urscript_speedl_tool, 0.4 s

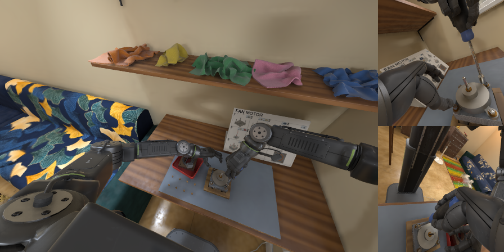R 187 504 221, 9 100 -4, -87 6 -48, 20, tips 12 21 104, 21 52 106, 5 55 105, -9 36 47, -18 35 43. L 134 601 320, 48 85 -19, -86 43 -25, 49, tips 13 -8 104, 20 -70 106, 5 -70 105, -8 -34 55, -18 -33 50. Base. Camera 753, 0 71 70, 100 0 0

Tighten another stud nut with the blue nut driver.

speedl(in_tool([-0.001, 0.005, 0.013, -0.03, 0.04, 0.01]), a=5) # right
rq_move(238) # right
set_thumb([0.000, 0.000, 0.000]) # right
set_index([0.000, 0.000, 0.000]) # right
set_middle([0.000, 0.000, 0.000]) # right
set_ring([0.000, 0.000, 0.000]) # right
set_little([0.000, 0.000, 0.000]) # right
speedl(in_tool([0.000, 0.000, 0.000, 0.00, 0.00, 0.00]), a=5) # left
rq_move(98) # left
set_thumb([0.000, 0.000, 0.000]) # left
set_index([0.000, 0.000, 0.000]) # left
set_middle([0.000, 0.000, 0.000]) # left
set_ring([0.000, 0.000, 0.000]) # left
set_little([0.000, 0.000, 0.000]) # left
set_base([0.000, 0.000, 0.000])
